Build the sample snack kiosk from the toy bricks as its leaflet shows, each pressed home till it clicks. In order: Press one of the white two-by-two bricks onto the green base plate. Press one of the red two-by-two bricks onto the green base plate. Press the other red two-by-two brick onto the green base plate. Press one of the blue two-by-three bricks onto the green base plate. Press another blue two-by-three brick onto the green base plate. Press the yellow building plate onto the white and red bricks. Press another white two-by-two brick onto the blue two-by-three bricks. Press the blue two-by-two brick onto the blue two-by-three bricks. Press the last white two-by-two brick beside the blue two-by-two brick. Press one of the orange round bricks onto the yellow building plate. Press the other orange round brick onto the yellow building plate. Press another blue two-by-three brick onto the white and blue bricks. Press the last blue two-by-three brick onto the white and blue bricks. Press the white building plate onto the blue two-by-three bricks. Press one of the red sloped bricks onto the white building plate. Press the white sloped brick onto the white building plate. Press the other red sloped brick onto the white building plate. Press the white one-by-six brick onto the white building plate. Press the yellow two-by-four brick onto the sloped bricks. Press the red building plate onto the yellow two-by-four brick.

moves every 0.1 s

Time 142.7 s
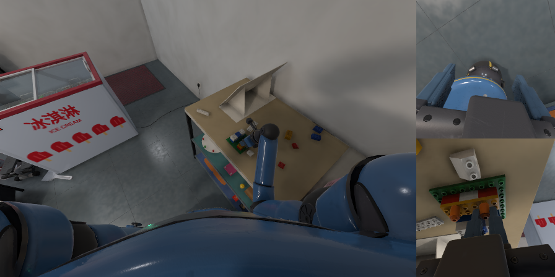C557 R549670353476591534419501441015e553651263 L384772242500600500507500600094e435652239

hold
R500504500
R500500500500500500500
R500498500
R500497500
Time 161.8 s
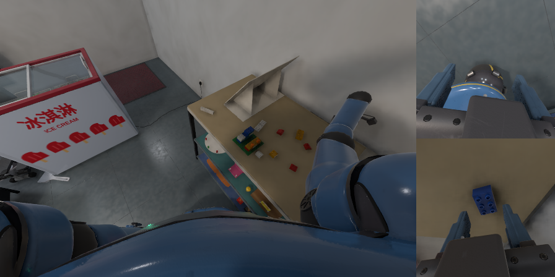C557 R676659359523597487549500587054e607602308 L384772241500600500507500600094e435652238

hold
hold
hold
R500503501500497500500
R500505502500493500500
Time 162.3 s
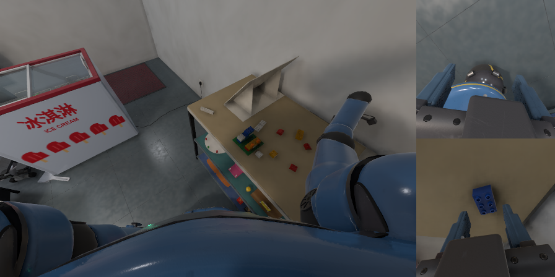C557 R676660359523597488547500588054e607602308 L384772242500600500507500600094e435652238

R501509502500493500500
R501513501500495500500
R500514500
R500512500
R500506500
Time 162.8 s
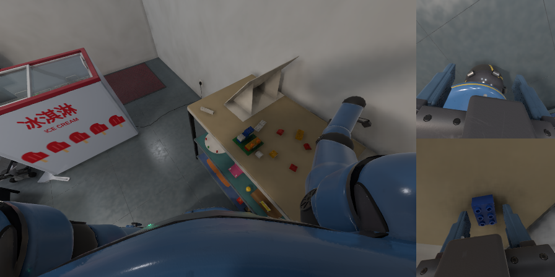C557 R676666359524597489540500592054e607602308 L384772242500600500507500600094e435652238

R500501500
hold
hold
R500500500500500500465
hold
hold
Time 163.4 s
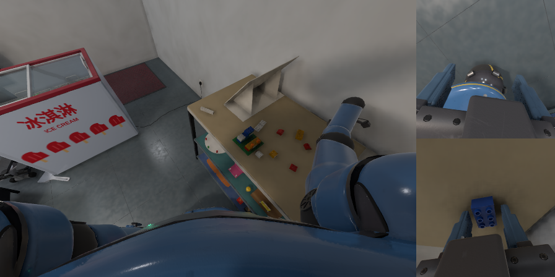C557 R676667359524597489540500592042e607602308 L384772242500600500507500600094e435652238

hold
hold
hold
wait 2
R500493500
R500486500
